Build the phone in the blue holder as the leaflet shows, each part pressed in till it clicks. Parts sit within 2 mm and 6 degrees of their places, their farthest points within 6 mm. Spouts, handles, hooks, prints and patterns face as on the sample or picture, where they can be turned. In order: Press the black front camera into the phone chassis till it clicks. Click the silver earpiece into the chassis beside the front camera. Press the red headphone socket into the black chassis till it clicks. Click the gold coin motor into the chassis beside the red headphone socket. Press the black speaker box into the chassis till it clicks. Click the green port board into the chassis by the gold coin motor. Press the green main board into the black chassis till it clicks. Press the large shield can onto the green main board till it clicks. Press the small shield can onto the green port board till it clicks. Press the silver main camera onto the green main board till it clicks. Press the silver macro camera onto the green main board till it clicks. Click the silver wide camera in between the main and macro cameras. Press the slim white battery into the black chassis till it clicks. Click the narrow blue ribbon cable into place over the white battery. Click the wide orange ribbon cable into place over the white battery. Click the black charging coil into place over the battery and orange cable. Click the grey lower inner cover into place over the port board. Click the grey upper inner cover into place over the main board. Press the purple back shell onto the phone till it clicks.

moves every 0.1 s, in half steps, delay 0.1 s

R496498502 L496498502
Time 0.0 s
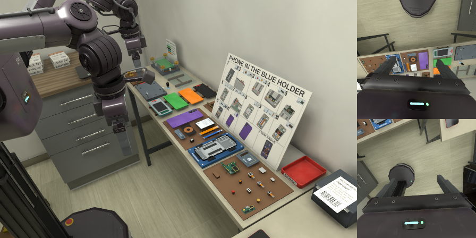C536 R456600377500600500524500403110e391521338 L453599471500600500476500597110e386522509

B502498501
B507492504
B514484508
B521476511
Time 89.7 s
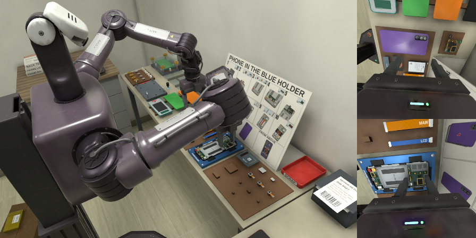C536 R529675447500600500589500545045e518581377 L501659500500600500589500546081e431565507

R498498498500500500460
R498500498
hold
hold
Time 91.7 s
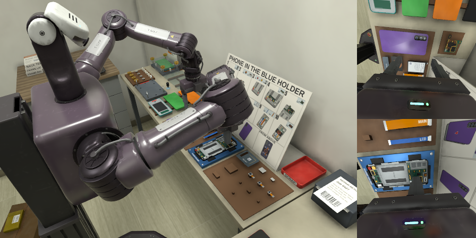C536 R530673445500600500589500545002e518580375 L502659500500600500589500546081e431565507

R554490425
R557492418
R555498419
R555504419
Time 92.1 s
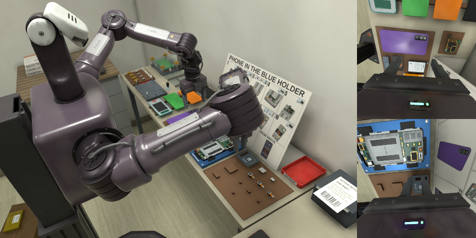C536 R541671431500600501589500545023e521577362 L502659499500600500589500546081e431565507

R553506421e505500454
R542508435
R529508454
R516506473
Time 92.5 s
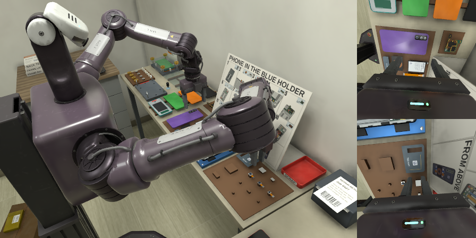C536 R553673413499600501589500546023e523577348 L502659499500600500589500546081e430565507

R507502486498500498500
hold
hold
R498498500
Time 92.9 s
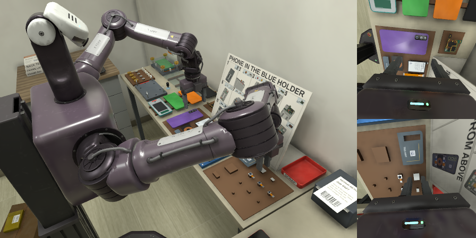C536 R555673410500600500589500546023e523577348 L502659499500600500589500546081e431565507

hold
hold
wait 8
R498508500
R496516500
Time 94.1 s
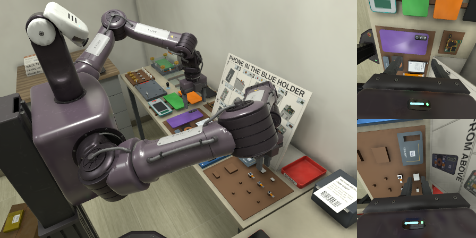C536 R555673411500600500589500545023e523577348 L502659499500600500589500546081e431565507

R496516498
R498512498
R500508498
R498504498
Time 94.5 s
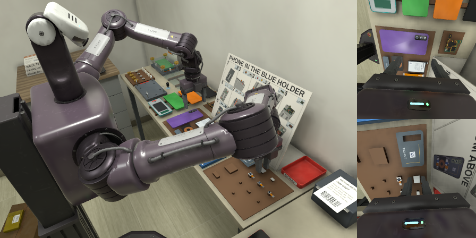C536 R555677411500600500589500545023e523579348 L502659499500600500589500546081e431565507

hold
hold
R498498500500500500490
hold
hold
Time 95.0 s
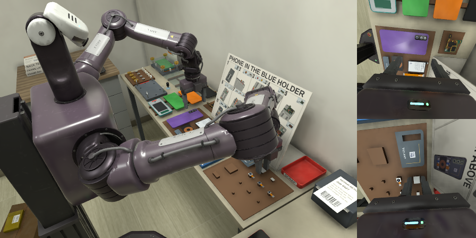C536 R555677411500600500589500545023e523580349 L502659499500600500589500546081e431565507

R498500498
hold
hold
R498500498500500500495
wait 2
R498488498
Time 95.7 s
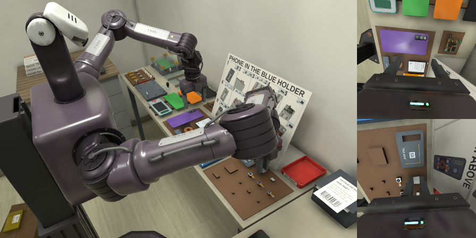C536 R555677411500600500589500546017e523580349 L501659499500600500589500546081e431565507

R496476500
R489474515
R476482533
R461484554e495492546
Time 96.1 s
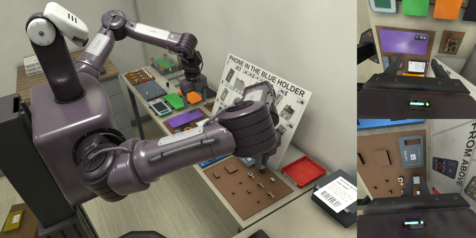C536 R552673415500600500589500546017e523578351 L502659499500600500589500546081e431565507

R452484571e492492561
R448486577
R448492575
R448500575502498500500
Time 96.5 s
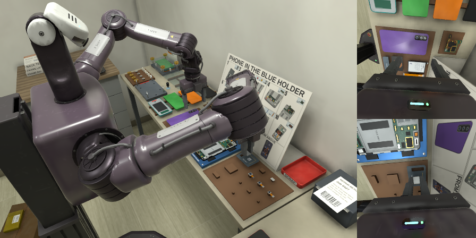C536 R542670431500600499589500545017e521577363 L501659499500600500589500546081e431565507

R450506573
R459508559
R470508540
R481504523
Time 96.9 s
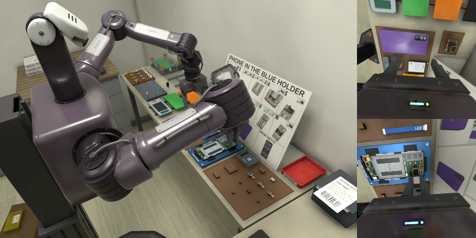C536 R533672445500600500589500546017e518579375 L501659500500600500589500546081e431565507

R490502509
R498500500
hold
hold
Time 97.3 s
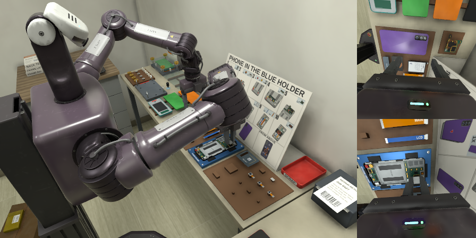C536 R532673446500600500589500546017e518580376 L501659499500600500589500546081e431565507

hold
hold
hold
hold
hold
R500498496
hold
hold
hold
hold
hold
R498500496
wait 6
R500504498500502500500
R500510498
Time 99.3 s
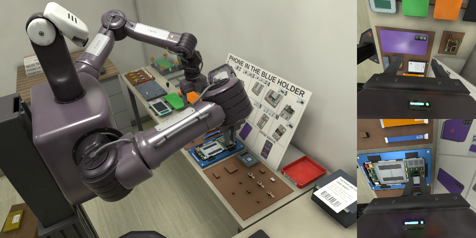C536 R532673446500600500589500546017e518580376 L501659499500600500589500546081e431565507

R498510498
R498508498
R500506498
R500502496500500500510
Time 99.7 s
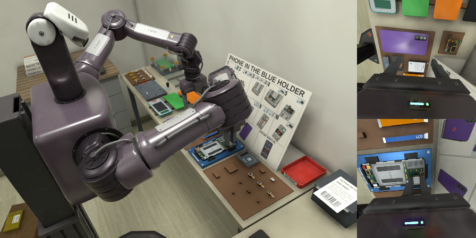C536 R532675446500600500589500545017e518582377 L501659499500600500589500546081e431565507

R498500496500500500504
hold
R498496498e496494504
R498492496
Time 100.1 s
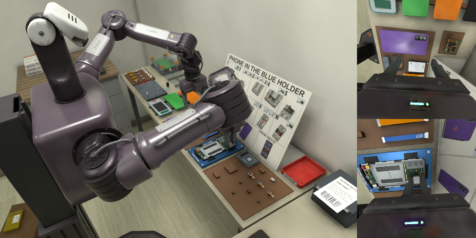C536 R532676446500600500589500545019e518582377 L501659499500600500589500546081e431565507

R488492493
R477496487
R483500489
R494504494
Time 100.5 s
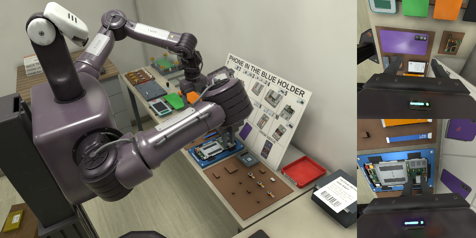C536 R529675445500600500589500546021e518580375 L501659499500600500589500546081e431565507

R498510496
R500514498
R500520496
R500526496
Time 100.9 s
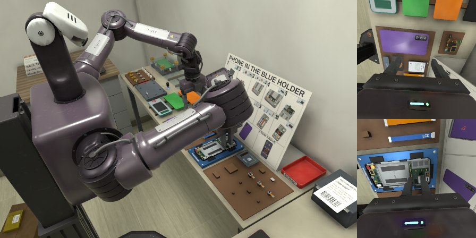C536 R529676445500600500589500545021e518581375 L501659499500600500589500546081e431565507

hold
hold
hold
hold
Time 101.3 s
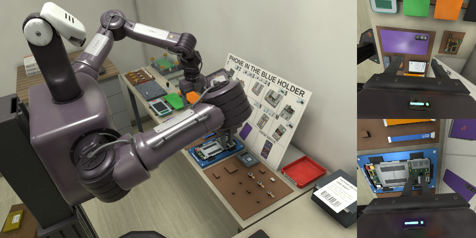C536 R529676445501600501589498545020e518581375 L501659499500600500589500545081e431565507

R500510496
R500498496
R500488496
R500480494500500502494
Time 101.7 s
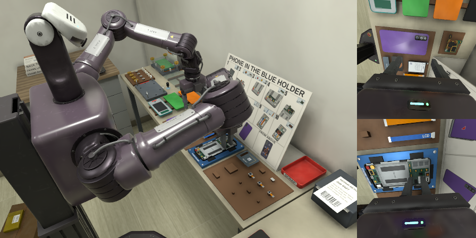C536 R529676445501600500589500545021e518581375 L502660500499600500589501546081e431565507

R507480480
R520486461
R538488440
R552490423e513486443
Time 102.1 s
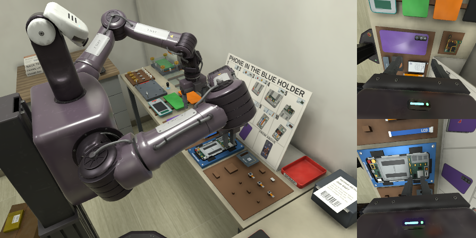C536 R533672439500600500589500546015e520579368 L501659500500600500589500546081e430565507

R555492417
R553494419
R553498419
R553502419
